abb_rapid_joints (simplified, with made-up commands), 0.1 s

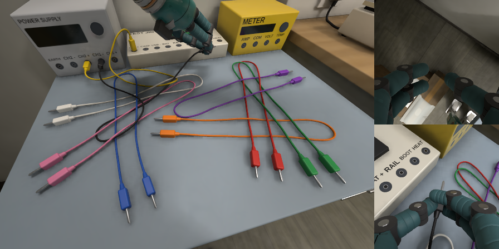R joints 91 22 -98 72 -116 100 30, 532 -147 69, 26 -66 -70, -77 -58 26, 0, tips 0 -7 144, 12 0 143, -12 13 148. L joints 111 88 -104 108 -92 83 -18, 449 424 238, 13 31 -94, 53 -82 -20, 18, tips 0 18 146, 12 -18 147, -12 -17 147. Torso joints 487. Base. Head -15 52. Camera 181 -18 236, 59 -15 -79, -25 -97 0
T_ROB_R: MoveAbsJ [90.9,21.7,-97.5,72.2,-116.0,99.9,29.9], v10, fine, tool0;
T_ROB_R: g_MoveTo 0.0;
T_ROB_R: Set_thumb [0.0,-7.2,144.2];
T_ROB_R: Set_index [11.5,-0.2,143.1];
T_ROB_R: Set_middle [-11.5,13.0,147.8];
T_ROB_L: MoveAbsJ [110.8,87.7,-104.2,107.7,-91.6,82.5,-18.4], v10, fine, tool0;
T_ROB_L: g_MoveTo 18.4;
T_ROB_L: Set_thumb [0.0,18.3,145.9];
T_ROB_L: Set_index [11.5,-17.5,147.0];
T_ROB_L: Set_middle [-11.5,-16.9,146.5];
Set_torso [486.7];
Set_base [0.0,0.0,0.0];
Set_head [-14.6,52.3];

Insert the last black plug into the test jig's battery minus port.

T_ROB_R: MoveAbsJ [91.6,30.6,-90.3,80.7,-114.1,94.3,36.3], v400, fine, tool0;
T_ROB_R: Set_thumb [0.0,2.4,139.9];
T_ROB_R: Set_index [11.5,-2.7,141.8];
T_ROB_R: Set_middle [-11.5,-7.0,138.8];
T_ROB_L: MoveAbsJ [110.7,87.6,-104.2,107.7,-91.6,82.5,-18.4], v10, fine, tool0;
T_ROB_L: g_MoveTo 18.2;
T_ROB_L: Set_thumb [0.0,18.1,145.9];
T_ROB_L: Set_index [11.5,-18.2,146.9];
T_ROB_L: Set_middle [-11.5,-16.8,146.6];
Set_head [-14.4,52.3];
